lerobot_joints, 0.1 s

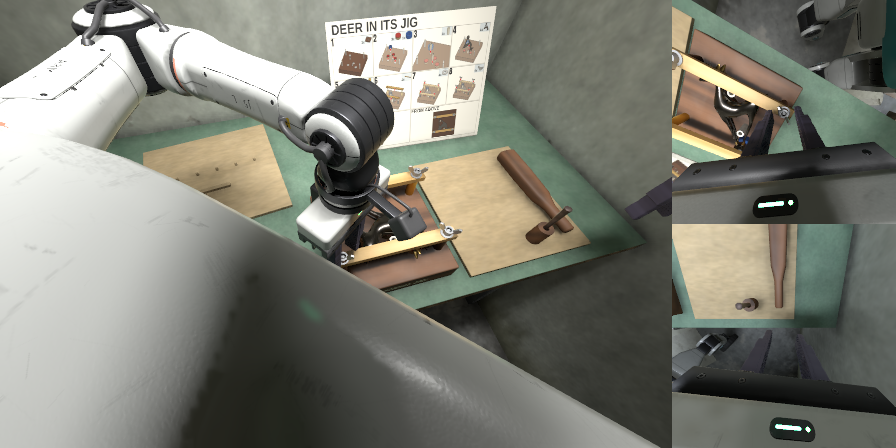R joints 100 24 -117 43 -67 83 -23, 630 -297 163, 0 0 -100, 61 -79 0, 44. L joints 81 40 -87 134 -96 93 -4, 298 123 127, 0 0 -100, -99 13 0, 40. Torso joints 366. Base. Head 31 59. Camera 128 35 539, 44 27 -86, 52 -86 0
{"right_j1.pos": 100.4, "right_j2.pos": 24.4, "right_j3.pos": -116.6, "right_j4.pos": 42.6, "right_j5.pos": -67.3, "right_j6.pos": 82.6, "right_j7.pos": -23.3, "right_grip.pos": 34, "left_j1.pos": 81.4, "left_j2.pos": 39.9, "left_j3.pos": -87.1, "left_j4.pos": 133.8, "left_j5.pos": -96.4, "left_j6.pos": 92.5, "left_j7.pos": -3.9, "left_grip.pos": 31, "t1.pos": 366.0, "forward.pos": 0.0, "left.pos": 0.0, "turn_left.pos": 0.0, "pan.pos": 31.0, "tilt.pos": 58.8}

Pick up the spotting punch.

{"right_j1.pos": 100.4, "right_j2.pos": 24.4, "right_j3.pos": -116.6, "right_j4.pos": 42.5, "right_j5.pos": -67.3, "right_j6.pos": 82.6, "right_j7.pos": -23.4, "right_grip.pos": 34, "left_j1.pos": 84.1, "left_j2.pos": 39.5, "left_j3.pos": -83.6, "left_j4.pos": 133.8, "left_j5.pos": -92.1, "left_j6.pos": 93.8, "left_j7.pos": -2.9, "left_grip.pos": 23, "t1.pos": 366.0, "forward.pos": 0.0, "left.pos": 0.0, "turn_left.pos": 0.0, "pan.pos": 30.9, "tilt.pos": 58.8}
